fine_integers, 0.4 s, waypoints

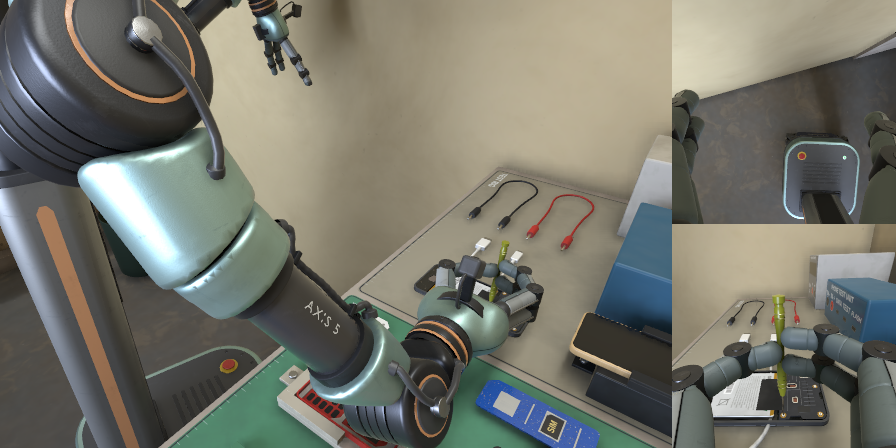R 327 -489 79, 95 31 0, 31 -95 2, 0, tips 0 -10 130, 12 6 131, -12 6 131. L 440 241 161, 37 0 -93, 0 -100 0, 126, tips 0 75 145, 12 -74 147, -12 -74 147. Base. Camera -75 -741 398, 47 72 -51, 84 -55 0
32710,-48887,7929,-20589,-3547,-20577,0,0,-1015,12993,1152,612,13104,-1151,566,13101,43953,24142,16081,-30813,5,-5936,12610,0,7514,14544,1151,-7408,14653,-1152,-7408,14653,0,0,0

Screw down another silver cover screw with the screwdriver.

32554,-48953,7707,-21503,-1972,-21427,0,0,595,12090,1152,-1181,11626,-1152,-1322,11310,43952,24170,16074,-30822,17,-5860,12610,0,7515,14544,1151,-7410,14652,-1152,-7410,14652,-3,8,2
